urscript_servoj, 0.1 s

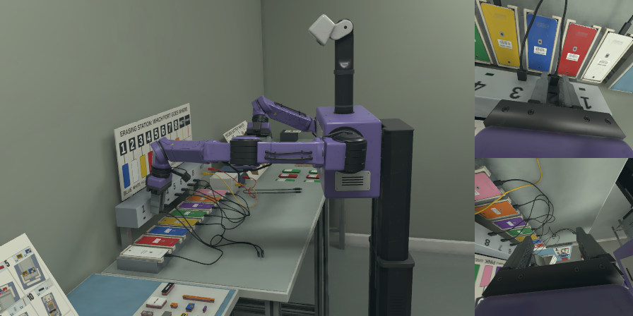R joints 150 113 49 126 -29 -116 -12, 361 -330 241, 12 56 -82, -98 21 0, 84. L joints 94 9 77 47 -58 -87 51, 686 77 147, 20 -5 -98, 21 98 -1, 26. Torso joints 829. Base. Camera 260 1574 691, 9 -97 -24, -100 -8 -5
servoj([2.6155, 1.9782, 0.8601, 2.2071, -0.5132, -2.0195, -0.2141]) # right
rq_move(28) # right
servoj([1.6455, 0.1542, 1.3443, 0.8119, -1.0080, -1.5206, 0.8893]) # left
rq_move(185) # left
set_torso([0.829])
set_base([0.000, 0.000, 0.0000])

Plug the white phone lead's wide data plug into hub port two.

servoj([2.6154, 1.9783, 0.8608, 2.2080, -0.5131, -2.0198, -0.2133]) # right
servoj([1.6544, 0.1631, 1.3440, 0.8278, -1.0046, -1.5249, 0.8966]) # left
set_base([0.000, 0.000, 0.0004])
